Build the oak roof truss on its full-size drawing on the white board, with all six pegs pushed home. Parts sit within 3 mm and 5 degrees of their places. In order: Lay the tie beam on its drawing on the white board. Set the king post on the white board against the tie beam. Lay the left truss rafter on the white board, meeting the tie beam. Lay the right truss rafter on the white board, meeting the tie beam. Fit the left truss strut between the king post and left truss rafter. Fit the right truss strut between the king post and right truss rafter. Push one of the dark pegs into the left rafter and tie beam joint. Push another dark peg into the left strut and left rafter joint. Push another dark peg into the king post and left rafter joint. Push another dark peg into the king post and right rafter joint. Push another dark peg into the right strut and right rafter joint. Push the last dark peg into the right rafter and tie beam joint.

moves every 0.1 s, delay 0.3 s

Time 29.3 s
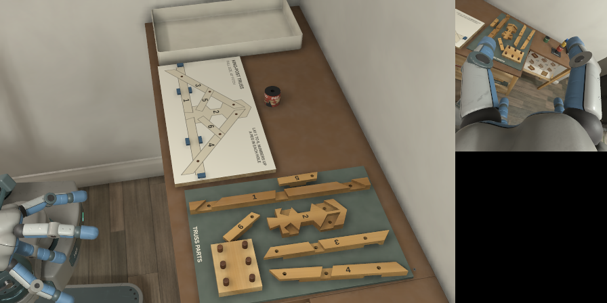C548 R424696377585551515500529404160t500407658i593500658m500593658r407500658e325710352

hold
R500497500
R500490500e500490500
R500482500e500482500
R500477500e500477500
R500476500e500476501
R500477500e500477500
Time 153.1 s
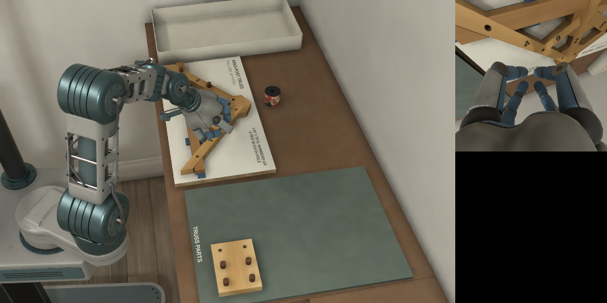C548 R486751508544583534557445561024t500478657i521500657m500522657r479500657e430657433

R509500447493503498500
R509500447493503498500
R510500447493502499500
R510500446493503499500
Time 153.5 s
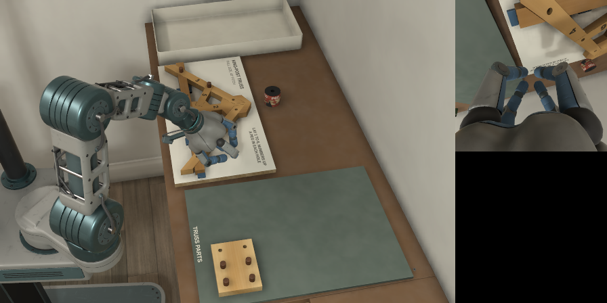C548 R491751483548585523558449564024t500478657i521500657m500522658r479500657e426655421

R510501446492503499500
R509502447492503499500
R509502449493502503500
R510501451493502509500
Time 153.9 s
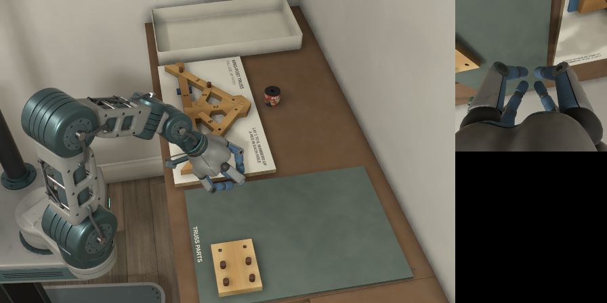C548 R495751459551585513559455567024t500478657i521500657m500522658r479500657e421654411

R510501456494502515500
R510503460495502518500
R509504462497501519500
R509505462498501519500e527508497
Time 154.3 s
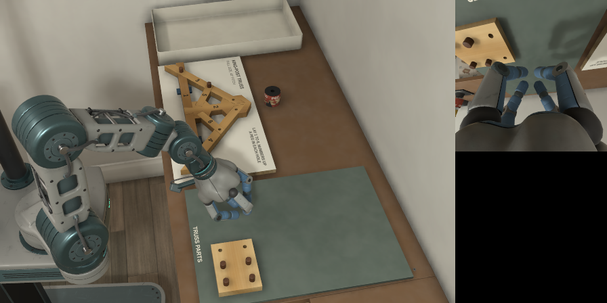C548 R498752438544590502564467569024t500478657i521500657m500522658r479500657e418654406

R508506464499501518500
R507508468501500516500
R506510478501500512500
R503510488501500508500
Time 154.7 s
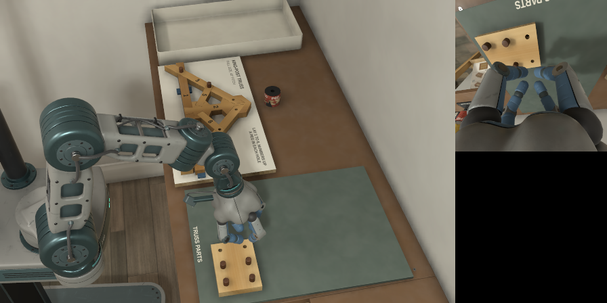C548 R501754421517599498572489569024t500478657i521500657m500522658r479500657e427656405

R501508496500500504500
R501506500500500502500
R500504500
hold
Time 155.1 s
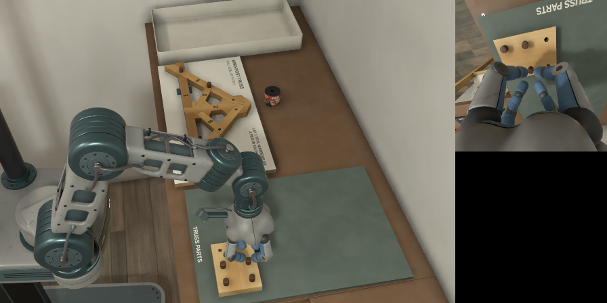C548 R502758413502600500572499569024t500478657i521500657m500522658r479500657e438660404

hold
hold
hold
R500502501
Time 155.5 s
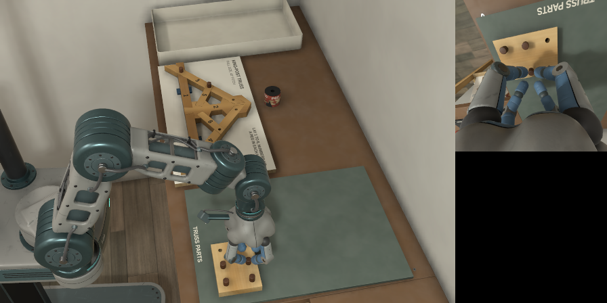C548 R503759413500600500572500569024t500478657i521500657m500522658r479500657e440660404

R500506501
R500510500
R500513500
R500512500
R500509500m500499500
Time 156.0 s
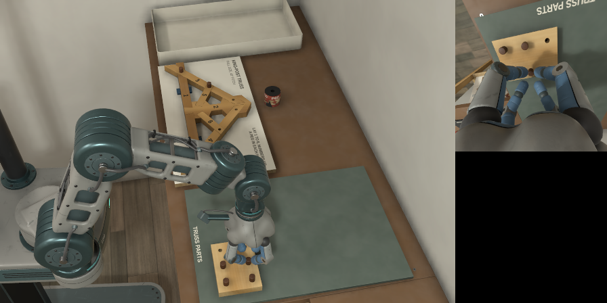C548 R503760413500600500572500569024t500478657i521500657m500522658r479500657e440661404

R500506500t500502499i495500498m500494498r506500498
Rt500502501i498500501m500498500r502500500
R500501500t500503499i494500498m500493497r507500497
Rt500502501i498500501m500497501r503500501
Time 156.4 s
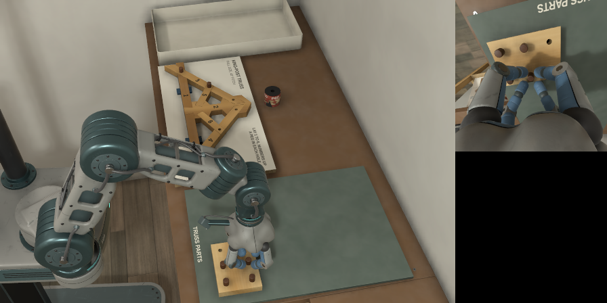C548 R503765413500600500572500569024t500478657i521500657m500522658r479500657e442662404

Rt500504501i496500501m500497501r503500501
Rm500498501
Rt500505500i496500500m500496500r504500500
Rt500506500i499500500m500495500r505500500
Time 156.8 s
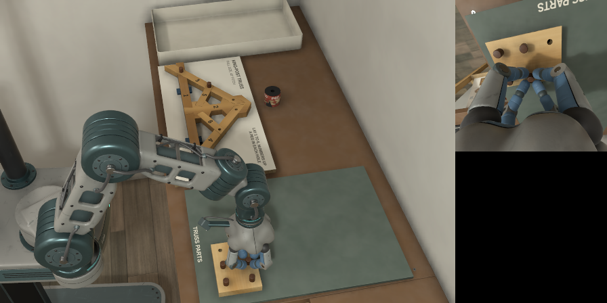C548 R503766413500600500572500569016t500481657i517500656m500516656r484500656e443662404

Rt500502499i497500499m500499499r502500499
Rt500510494i485500492m500487492r513500492
Rt500517489i473500484m500475484r525500484
Rt500522486i467500477m500469478r531500478
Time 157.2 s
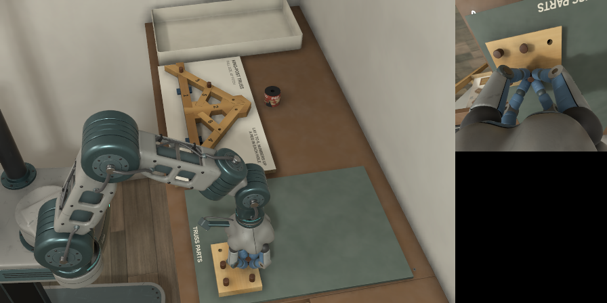C548 R503766413500600500572500569011t500485658i515500658m500514658r485500658e443662404

R500499500i469500478
R500497500
R500493500
R500489500t500520488
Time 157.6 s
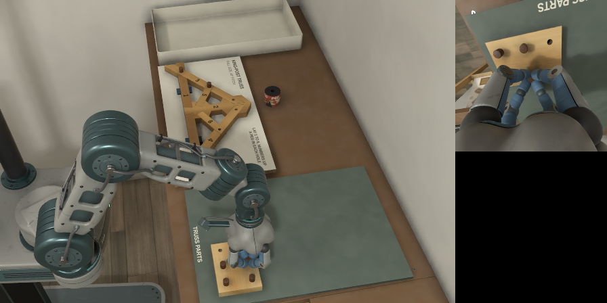C548 R503766413500600500572500569008t500486657i514500657m500513657r487500657e443662404

R500487500
R500486500
R501488500
R500491500
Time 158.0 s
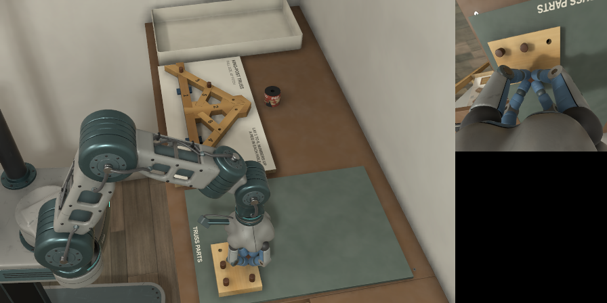C548 R503763413500600500572500569007t500487657i513500657m500513657r487500657e441661404

R500496500
hold
hold
R499491504500501498500
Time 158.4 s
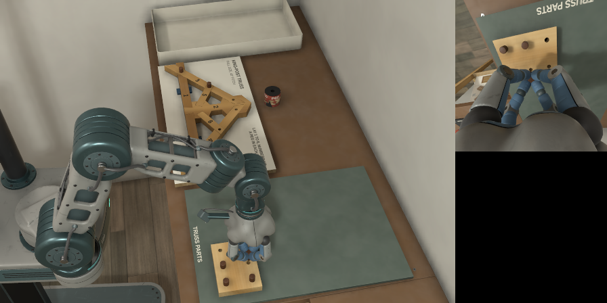C548 R503758413500600500572500569007t500487657i513500657m500513657r487500657e439660404

R499482509499501496500
R497480520499500490500
R497485531499500485500
R496489537500500482500
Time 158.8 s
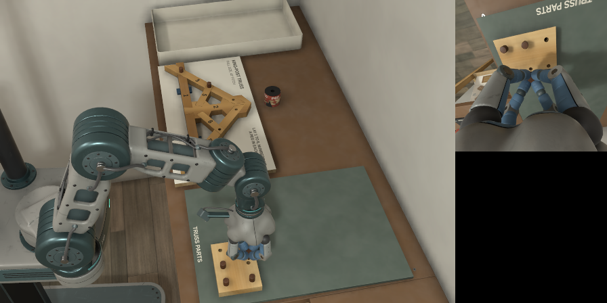C548 R503758413500600500573500569007t500487657i513500657m500513657r487500657e438659404

R496492539501500481500
R495495539503500480500
R495496540504500481500
R495497544506499483500
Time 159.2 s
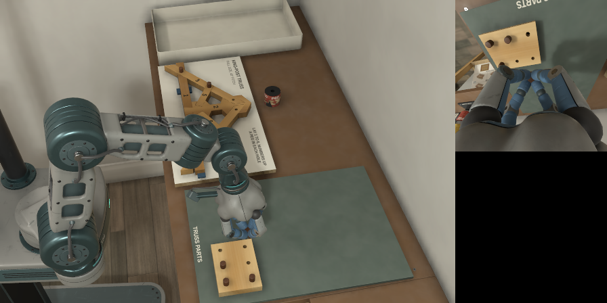C548 R502750425520598499572486568007t500487657i513500657m500513657r487500657e427655406

R496499549507498486500
R496499552508498492500
R496499555508498497500
R497500556508498500500
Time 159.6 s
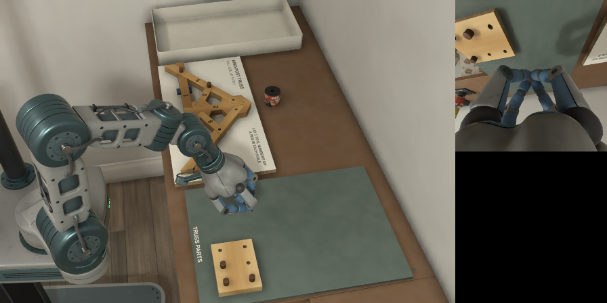C548 R501748443546589504565463567007t500487657i513500657m500513657r487500657e419654407

R497501556507498502500
R497500556507498502500
R497499556508498502500
R496499556508498502500e513506526
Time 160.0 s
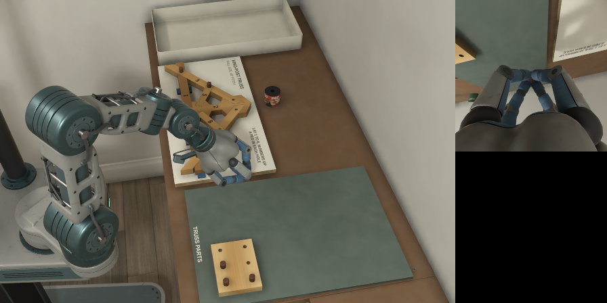C548 R500748466552584515560452564007t500487657i513500657m500513657r487500657e424654414

R496500555507498502500e512508528
R497501555506498501500e512508530
R497500556506499502500e513508532
R497500556504499505500e514510535
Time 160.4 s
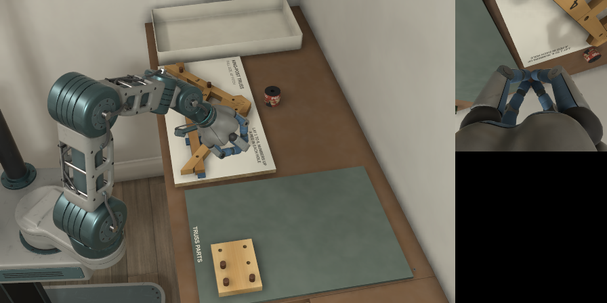C548 R498748487549584524560447560007t500487657i513500657m500513657r487500657e430656425

R497501555502498508500
R498502550497499511500
R498502546493499514500
R499502543490499516500
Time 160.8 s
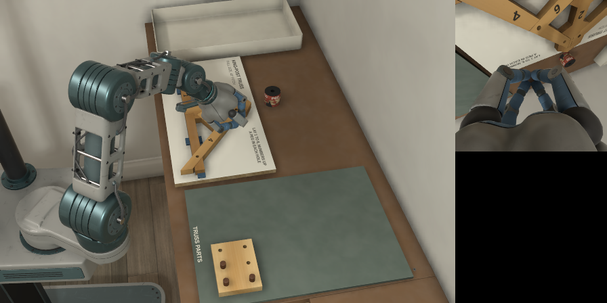C548 R497748511546583531561445557007t500487657i513500657m500513657r487500657e435659439

R500503541489500516500
R500504541488500515500
R499506541488500514500t500519488i469501478r530501479
R499509536488500512500i469501478r530501479
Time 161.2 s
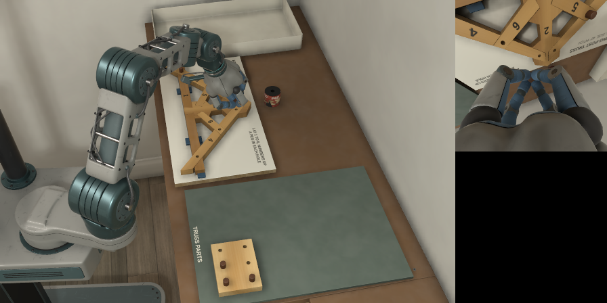C548 R496749534527593524570464562007t500487657i513500657m500513657r487500657e444666459

R499511529490500510500i469501478r530501479
R500511517493500506500t500519489i469501478r530501479
R501511507497500503500i469501478r530501479
R500508501i469501478r530501479
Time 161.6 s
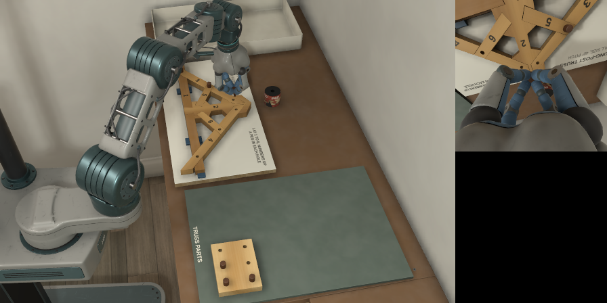C548 R495752550506600507575491566007t500487657i513500657m500513657r487500657e453679484

R500505500i469501478r530501479
R500503500i469501478r530501479
Ri469501478r530501479
R500501500i469501478r530501479
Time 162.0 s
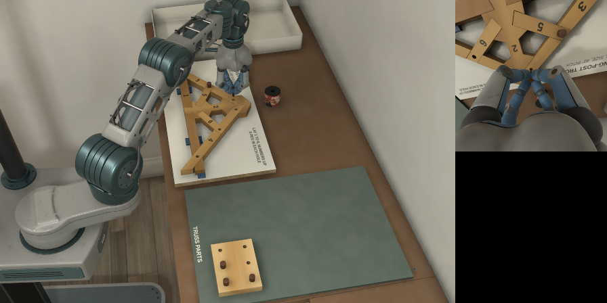C548 R494756555500600500575500566007t500487657i513500657m500513657r487500657e456686494

Ri469501478r530501479
Ri469502478r530502479
R500500500499500500500i469502478r530502479
Ri469502478r530502479
Ri469502478r530502479
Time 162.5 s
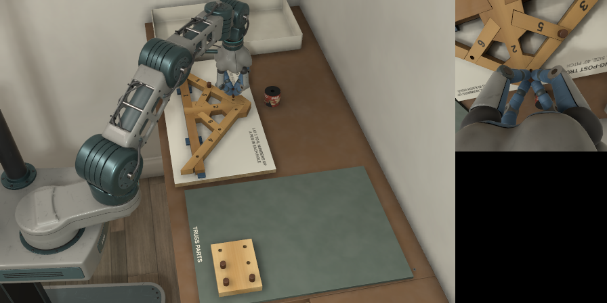C548 R494758555500600501575500566007t500487657i513500657m500513656r487500657e456686494

Ri469502478r530502479
R501501499i469502478r530502479
R500503500i469502478r530502479
R500505501i469502478m501470478r530502479
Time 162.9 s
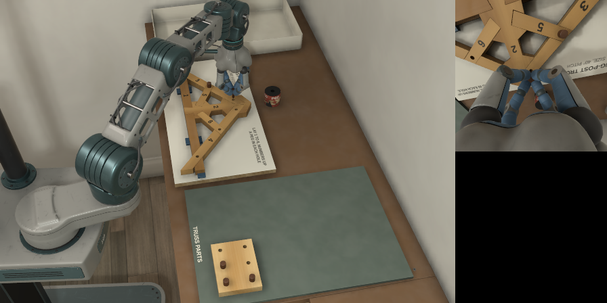C548 R494758555500600500575500566007t500487657i513500657m500513656r487500657e456686494

R500506501i469502478r530502479
R500508500i469502478r530502479
R500510499i469502478r530502479
R500511499i469502478r530502479
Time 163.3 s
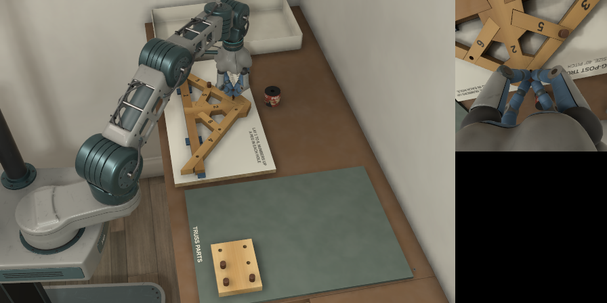C548 R495759555500600500575500566007t500487657i513500657m500513656r487500657e456687494

R500510500i469502478r530502479
R500507500i469502478r530502479
R500504500t500518489i469502478r530502479
Ri469502478r530502479
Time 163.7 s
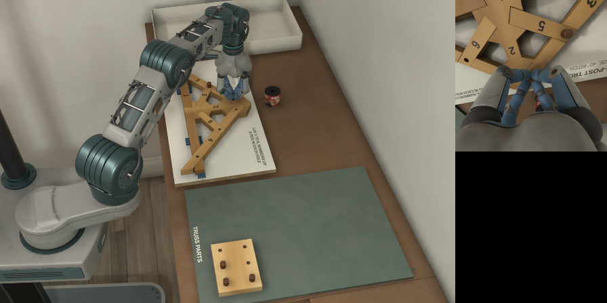C548 R495763555500600500575500566007t500487657i513500657m500513656r487500657e456688495

R500500500i469502478r530502479
Ri469502478m501470479r530502479
Ri469502478m501470479r530502479
Ri469502478r530502479
R500500500i469502478r530502479
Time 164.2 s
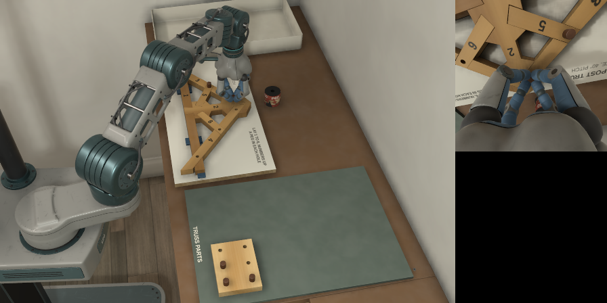C548 R495764555500600500575500566007t500486657i513500657m500513656r487500657e456688495

Ri469502478r530502479
Rt500514493i476502485m501476485r523502485
Rt500505498i491501496m500492496r508501496
Rt500499500i501500500m500501500r499500500
R500500500t500497500i503500500m500503500r497500500
Rt500495500i505500500m500505500r495500500
Rt500487500i513500500m500513500r487500500
Ri512500500
Rt500492500i509500500r491500500
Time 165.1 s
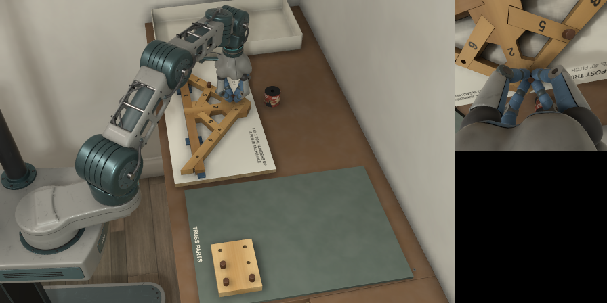C548 R494764555500600500575500566012t500484657i515500658m500515657r485500657e456688495

Rt500498500i503500500m500504500
Rr499500500
hold
hold
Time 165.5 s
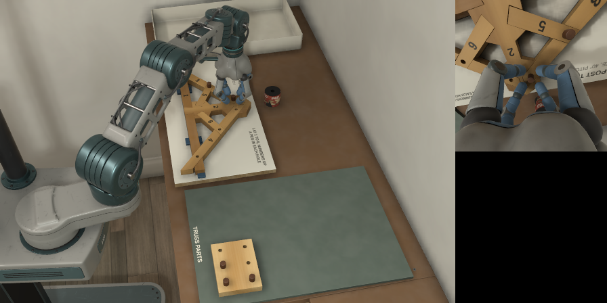C548 R494764555500600500575500566035t500472657i527500658m500526657r473500657e456688495

R500490497501501499500
R499480493503501498500t500505500i495500500m500496500r504500500
R499476482507500494500
R498480471511500490500t500505500i495500500r504500500
R497484461513501487500t500501500i499500500r501500500e480464436
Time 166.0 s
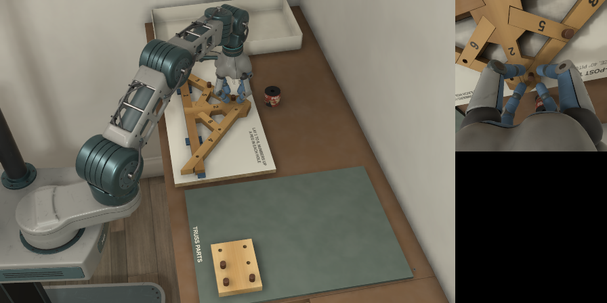C548 R495762554501600501575499566036t500472657i527500658m500528657r472500657e456687494

R496489458513501486500t500503498i494500497m500495498r505500498
R496493458512500485500t500501500i499500500m500498500r502500500
R496495458512500485500t500503499i494500498m500496498r505500498
R496496455511501485500t500506498i491500496m500492496r508500496
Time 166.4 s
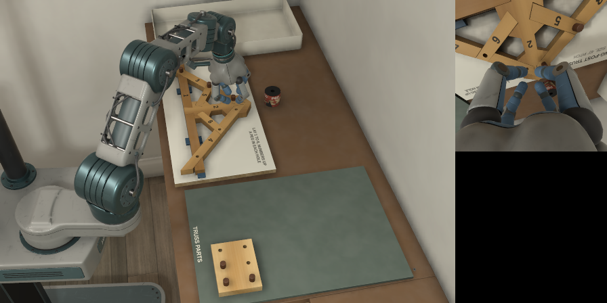C548 R494755544514598514574480564028t500477657i523500658m500524657r476500657e450674474

R496498452509501485500t500509496i486500493m500487494r513500494
R496499449504501489500t500499501i501500501m500501501r499500501
R497500445499502494500t500499501i501500501m500500501r500500501
R498500443495502497500t500493503i510500505m500508505r491500505
